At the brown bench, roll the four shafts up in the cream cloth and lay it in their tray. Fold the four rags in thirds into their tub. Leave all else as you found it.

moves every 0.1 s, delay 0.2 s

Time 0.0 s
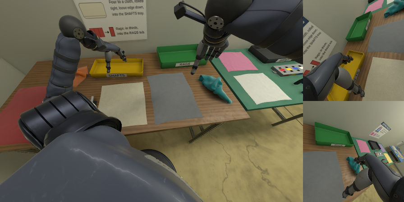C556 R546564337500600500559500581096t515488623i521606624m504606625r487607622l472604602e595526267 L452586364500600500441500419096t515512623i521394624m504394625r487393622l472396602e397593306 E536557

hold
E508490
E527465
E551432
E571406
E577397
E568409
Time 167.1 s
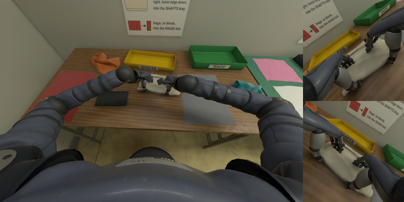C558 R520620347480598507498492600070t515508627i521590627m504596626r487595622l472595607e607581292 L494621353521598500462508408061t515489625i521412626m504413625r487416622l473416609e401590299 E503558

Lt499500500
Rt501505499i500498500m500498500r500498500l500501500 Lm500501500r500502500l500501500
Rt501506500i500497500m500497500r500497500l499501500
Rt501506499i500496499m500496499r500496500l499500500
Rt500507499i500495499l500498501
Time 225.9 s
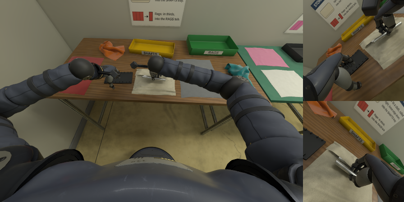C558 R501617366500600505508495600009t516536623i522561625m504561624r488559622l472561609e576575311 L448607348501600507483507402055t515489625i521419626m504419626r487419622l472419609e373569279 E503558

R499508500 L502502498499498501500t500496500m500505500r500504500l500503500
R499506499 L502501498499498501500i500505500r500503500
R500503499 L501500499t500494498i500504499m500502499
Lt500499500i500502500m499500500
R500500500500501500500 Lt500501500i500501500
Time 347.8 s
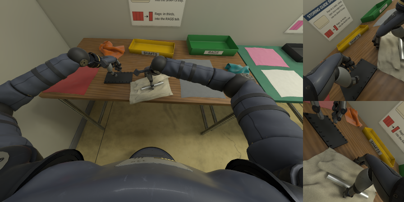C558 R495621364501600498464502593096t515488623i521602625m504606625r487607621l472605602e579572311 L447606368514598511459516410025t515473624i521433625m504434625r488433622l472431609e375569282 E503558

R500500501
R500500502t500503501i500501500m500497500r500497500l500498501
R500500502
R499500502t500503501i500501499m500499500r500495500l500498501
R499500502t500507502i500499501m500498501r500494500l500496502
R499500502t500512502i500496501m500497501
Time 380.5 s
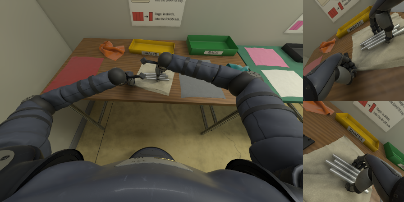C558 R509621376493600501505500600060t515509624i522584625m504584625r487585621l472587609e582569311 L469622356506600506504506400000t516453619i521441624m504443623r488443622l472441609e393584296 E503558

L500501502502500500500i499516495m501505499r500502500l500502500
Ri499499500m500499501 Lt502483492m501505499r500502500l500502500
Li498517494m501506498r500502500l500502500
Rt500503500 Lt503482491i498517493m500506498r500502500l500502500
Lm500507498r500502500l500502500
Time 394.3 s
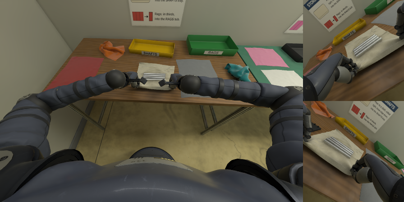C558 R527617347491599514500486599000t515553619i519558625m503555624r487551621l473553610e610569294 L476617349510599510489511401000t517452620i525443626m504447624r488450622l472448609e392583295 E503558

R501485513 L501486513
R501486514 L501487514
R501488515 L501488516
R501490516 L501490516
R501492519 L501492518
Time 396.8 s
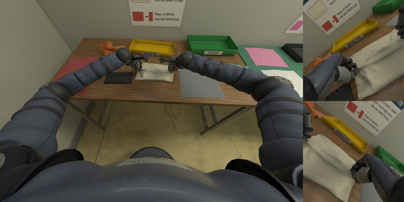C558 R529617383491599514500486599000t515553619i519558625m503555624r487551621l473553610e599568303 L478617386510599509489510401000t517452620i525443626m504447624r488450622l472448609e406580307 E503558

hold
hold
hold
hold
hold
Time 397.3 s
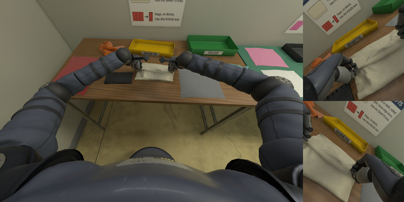C558 R529617383491599514500486599000t515553619i519558625m503555624r487551621l473553610e599568303 L478617386510599510489511401000t517452620i525443626m504447624r488450622l472448609e406580307 E503558

hold
hold
hold
hold
hold
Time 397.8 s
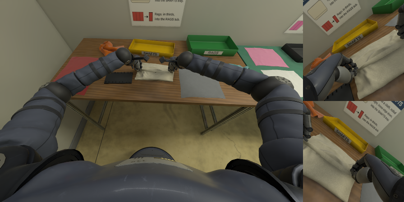C558 R529617383491599514500486599000t515553619i519558625m503555624r487551621l473553610e599568303 L478617386510599510489511401000t517452620i525443626m504447624r488450622l472448609e406580307 E503558

hold
hold
hold
hold
hold
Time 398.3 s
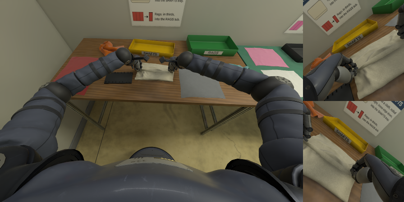C558 R529617383491599514500486599000t515553619i519558625m503555624r487551621l473553610e599568303 L478617386510599510489511401000t517452620i525443626m504447624r488450622l472448609e406580307 E503558

hold
hold
hold
hold
hold
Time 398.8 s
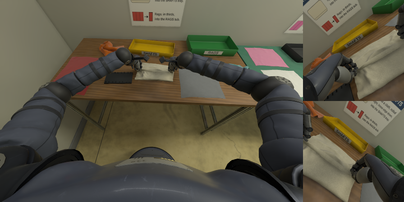C558 R529617383491599514500486599000t515553619i519558625m503555624r487551621l473553610e599568303 L478617386510599510489511401000t517452620i525443626m504447624r488450622l472448609e406580307 E503558

hold
hold
hold
hold
hold
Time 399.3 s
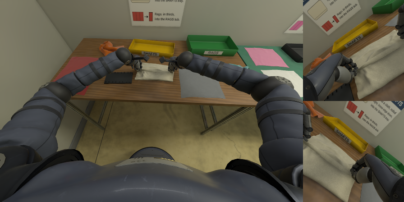C558 R529617383491599514500486599000t515553619i519558625m503555624r487551621l473553610e599568303 L478617386510599510489511401000t517452620i525443626m504447624r488450622l472448609e406580307 E503558

hold
hold
hold
hold
hold
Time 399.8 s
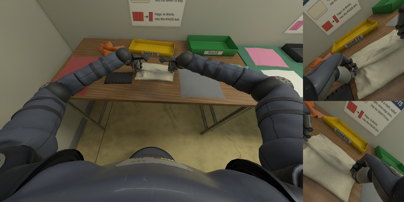C558 R529617383491599514500486599000t515553619i519558625m503555624r487551621l473553610e599568303 L478617386510599510489511401000t517452620i525443626m504447624r488450622l472448609e406580307 E503558

hold
hold
hold
hold
hold
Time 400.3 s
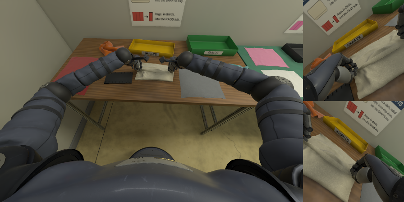C558 R529617383491599514500486599000t515553619i519558625m503555624r487551621l473553610e599568303 L478617386510599510489511401000t517452620i525443626m504447624r488450622l472448609e406580307 E503558

hold
hold
hold
hold
hold
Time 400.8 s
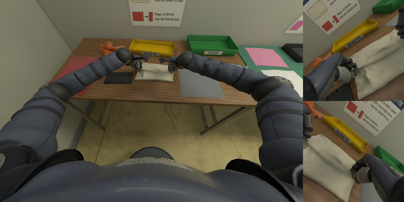C558 R529617383491599514500486599000t515553619i519558625m503555624r487551621l473553610e599568303 L478617386510599510489511401000t517452620i525443626m504447624r488450622l472448609e406580307 E503558

hold
hold
hold
hold
hold
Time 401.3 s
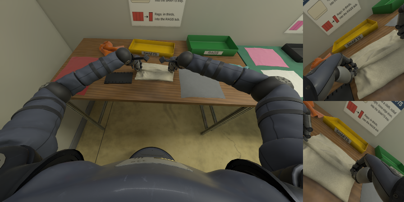C558 R529617383491599514500486599000t515553619i519558625m503555624r487551621l473553610e599568303 L478617386510599510489511401000t517452620i525443626m504447624r488450622l472448609e406580307 E503558

hold
hold
hold
hold
hold
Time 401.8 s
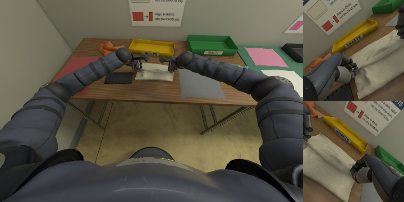C558 R529617383491599514500486599000t515553619i519558625m503555624r487551621l473553610e599568303 L478617386510599510489511401000t517452620i525443626m504447624r488450622l472448609e406580307 E503558

R500502501 L500502501
R500504501 L500504502
R500506501 L500505502
R500506502 L500505502
R500505501 L500505501
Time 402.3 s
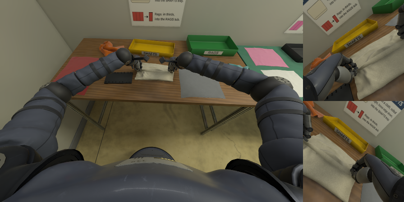C558 R529618383491599514500486599000t515553619i519558625m503555624r487551621l473553610e599568303 L478618386510599510489511401000t517452620i525443626m504447624r488450622l472448609e406580307 E503558

R500504499 L500504500
R501503499 L500503499
R501503499 L500502499
R500503499e500497501 L500503499
R500503499e500497501
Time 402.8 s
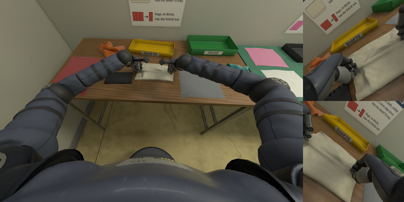C558 R529620384491599514500486599000t515553619i519558625m503555624r487551621l473553610e598570303 L478620386510599510489511401000t517452620i525443626m504447624r488450622l472448609e407581307 E503558

R500501499 L499503499
R500502498
R500502498 L500502498
L500501498
R501501499
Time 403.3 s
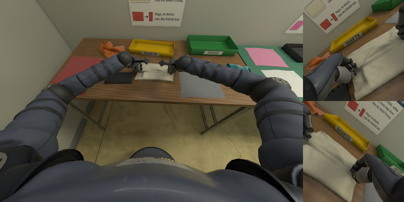C558 R529621383491599514500486599000t515553619i519558625m503555624r487551621l473553610e598569303 L478621386510599510489511401000t517452620i525443626m504447624r488450622l472448609e406582307 E503558

hold
hold
hold
hold
hold
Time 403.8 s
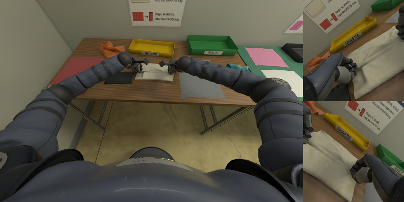C558 R529622383491599514500486599000t515553619i519558625m503554624r487551621l473553610e599569303 L478622386510599510489511401000t517452620i525443626m504447624r488450622l472448609e406582307 E503558

hold
hold
hold
hold
hold
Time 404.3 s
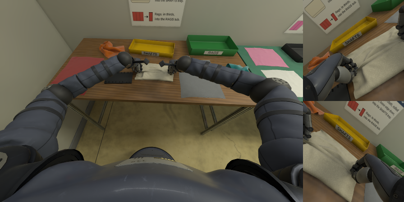C558 R529622383491599514500486599000t515553619i519558625m503554624r487551621l473553610e599569303 L478622386510599510489511401000t517452620i525443626m504447624r488450622l472448609e406582307 E503558

hold
hold
hold
hold
hold
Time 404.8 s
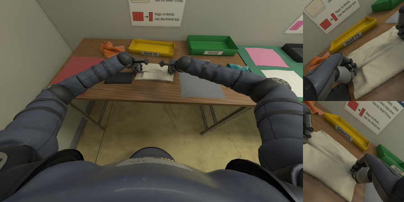C558 R529622383491599514500486599000t515553619i519558625m503554624r487551621l473553610e599569303 L478622386510599510489511401000t517452620i525443626m504447624r488450622l472448609e406582307 E503558

hold
hold
hold
hold
R500500500t503514492i501482493 Lt501481490i495518492m501506497
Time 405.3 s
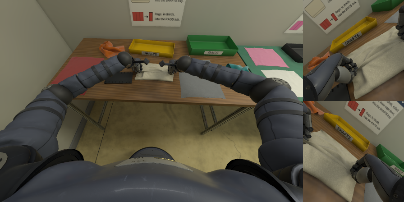C558 R529622383491599514500486599000t515553619i519558625m503554624r487551621l473553610e599569303 L478622386510599510489511401000t517452620i525443626m504447624r488450622l472448609e406582307 E503558

R500499500t502505497i501487495m501497498r500503500l499503500 Lt500490496i496512495m501502499r500497500l500497500
R500499501t500490503i501497498m501503500r500507500l500505500 L500499501t499505502i497503498m500496500r500492500l499493500
Rt500481506i500502500m501506501r500508500l500509500 Lt499514504i498498499m500493501r500490500l500493500
Rt499479506i500503500m500506501r500507500 Lt498516504i498498499m500494500l500494500
Rt500487504l500505500 Lt499514503m500496501l501495500
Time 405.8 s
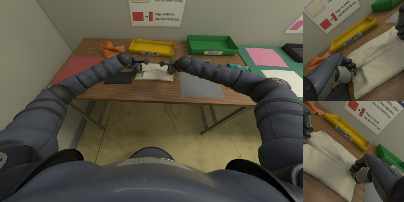C558 R529622383491599514500486599000t515550619i521557625m504556624r487556621l473556610e599569303 L478621386509599510489511401000t516453621i522441626m504444625r488445622l472443609e406582307 E503558

Rt500494501 Lt500505501
Rt500494500i500503500m500502500r500503500l500503500 L500500500t500502500i500498500m500498500r500498500l500496500
Rt500494500i500502500r500502500
R500500500t500494500
Rt500495501
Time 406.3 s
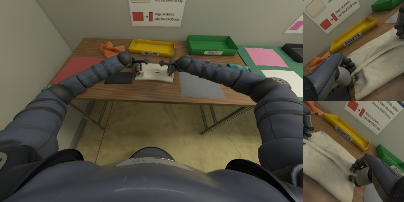C558 R529621383491599514500486599013t515533624i521561625m504561625r487562621l473564610e599569303 L478621386510599510489511401015t515468625i521439625m504439625r488438622l473436609e406582307 E503558

Rt500495501i500501500m500501500r500501500l500501500 L500499500t500502500i500499501m500499501r500499500l500499500
R500499501 L500498501
R500497501t499495501i500502500m500502500r500502500l500502500 L500497501t500502500i500498500m500498500r500498500l500498500
R500496501 L500496501
R500496501t500499500 L500495501
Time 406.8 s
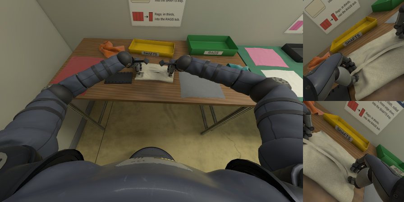C558 R529621383491599514500486599020t515528624i521563625m504563625r487564621l473565610e598569303 L478621386510599510489511401018t515470624i521437626m504437626r488437622l472434609e406582307 E503558

R500497501t500503499
hold
hold
hold
R500497500t500499500 L501497500r500499500
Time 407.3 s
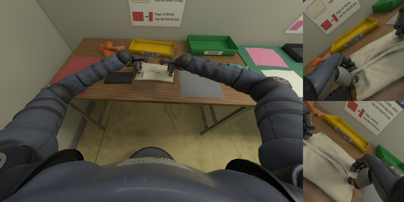C558 R529620384491599514500486599021t515528624i521564625m504564625r487565621l472567610e598568303 L477620386510599510489511401020t515471624i521436625m504436625r488435622l472433609e407581307 E503558

R500494500t500500501i500501500m500501500r500501500l500501500 L501494500t500501500i500499500m500499500
R500492501 L500492501
R500492501 L499493501l500499500
R500493501 L499493501
R500494500t500500499 L500493500
R500496500
